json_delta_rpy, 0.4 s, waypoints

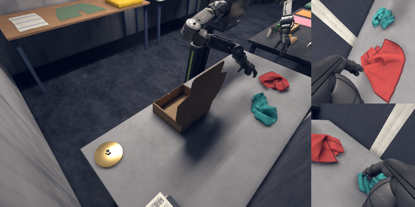R 419 -256 142, -2 28 -96, 97 25 5, 81, tips 13 -11 103, 20 89 104, 5 90 105, -8 33 56, -18 33 50. L 452 156 166, 0 0 -100, -74 68 0, 81, tips 13 11 103, 20 -89 104, 5 -90 105, -9 -34 56, -18 -33 50. Base. Camera 694 -1319 796, -51 48 -71, 68 74 1

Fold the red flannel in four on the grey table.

{"right": {"position": {"x": 60.5, "y": 120.1, "z": 16.4}, "rotation": {"roll": -10.8, "pitch": -2.2, "yaw": 30.8}, "thumb": {"thumb_x": -0.2, "thumb_y": 0.3, "thumb_z": 0.1}, "index": {"index_x": 0.1, "index_y": 0.1, "index_z": 0.0}, "middle": {"middle_x": -0.4, "middle_y": 0.0, "middle_z": 0.0}, "ring": {"ring_x": 0.0, "ring_y": 0.1, "ring_z": 0.3}, "little": {"little_x": 0.1, "little_y": 0.0, "little_z": -0.1}}, "left": {"position": {"x": 0.1, "y": 0.8, "z": -0.4}, "thumb": {"thumb_x": 0.0, "thumb_y": -0.3, "thumb_z": 0.1}, "index": {"index_x": 0.1, "index_y": 0.0, "index_z": 0.0}, "middle": {"middle_x": 0.1, "middle_y": 0.0, "middle_z": 0.0}, "ring": {"ring_x": -0.8, "ring_y": -0.1, "ring_z": -0.1}, "little": {"little_x": 0.2, "little_y": 0.0, "little_z": -0.1}}, "base": {"forward": 0.0, "left": -0.2, "turn_left": 0.0}}
